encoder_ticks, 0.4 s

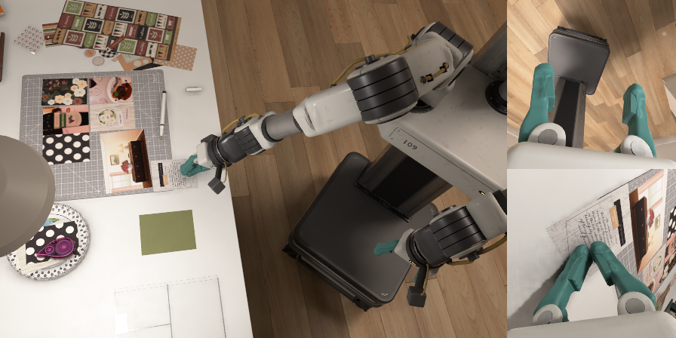R joints 7 60 -30 111 -12 -26 -46, 443 -479 17, 47 -48 -74, 52 -53 67, 0. L joints -29 23 1 109 -1 48 30, 402 -14 177, 0 0 -100, 0 -100 0, 72. Torso joints 619. Camera 795 -218 963, -43 -14 -89, -57 80 15
2124,2731,1702,3307,1908,1752,1529,0,1723,2305,2059,3293,2041,2594,2388,72,619

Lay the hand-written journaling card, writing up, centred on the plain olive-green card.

2070,2716,1686,3401,1952,1697,1516,0,1723,2305,2059,3292,2042,2595,2388,72,618
